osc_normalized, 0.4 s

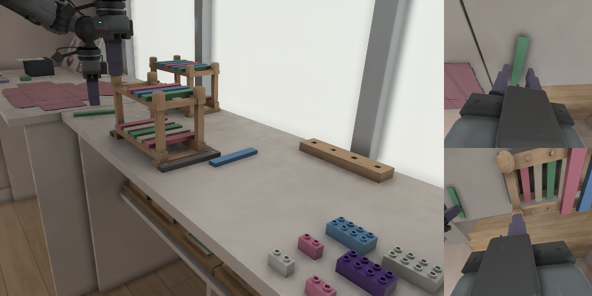R 184 110 172, 0 0 -100, 0 -100 0, 0. L 203 354 47, 0 0 -100, -25 -97 0, 38. Base. Camera -133 -715 308, 58 73 -36, 79 -61 2

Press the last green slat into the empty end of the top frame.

[0.005, 0.000, 0.010, 0.000, 0.000, 0.000, 1.00, 0.000, 0.000, 0.000, 0.000, 0.000, 0.000, 0.19, 0.000, 0.000, 0.000]
